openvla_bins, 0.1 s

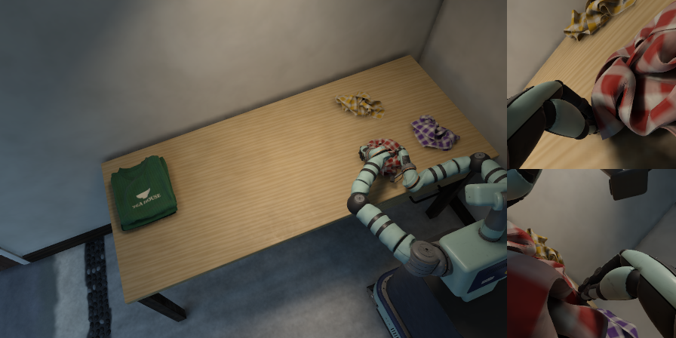R 707 -88 1772, 2 -33 94, -11 -94 -33, 0, tips 11 37 105, 18 40 105, 3 41 106. L 555 -55 1814, 9 49 87, 39 78 -48, 0, tips 11 -36 104, 18 -41 105, 4 -36 104. Base. Camera 2394, -9 -50 -86

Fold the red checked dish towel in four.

129 126 125 125 128 128 0 128 128 128 128 128 128 128 128 128 128 126 125 128 128 128 0 128 128 128 128 128 128 128 128 128 128 128 128
